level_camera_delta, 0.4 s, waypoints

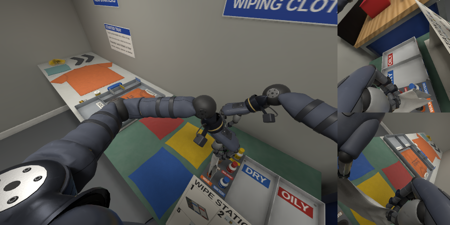R 260 437 365, 0 100 0, -91 0 41, 0, tips 16 38 124, 22 51 126, 4 51 126, -12 47 122, -27 49 109. L 194 437 218, 0 100 0, -91 0 41, 0, tips 14 -39 123, 20 -52 125, 5 -51 124, -12 -47 121, -28 -49 109. Base. Head 24 44. Camera 697, 0 69 72, 100 0 0

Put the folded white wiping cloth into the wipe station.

R499499499500500500500t500512496i498492497m500495497r500501500l500500500 L499499499500500500500t502491497i500507497m500502499r500500500l500500500 B513499396 E500500
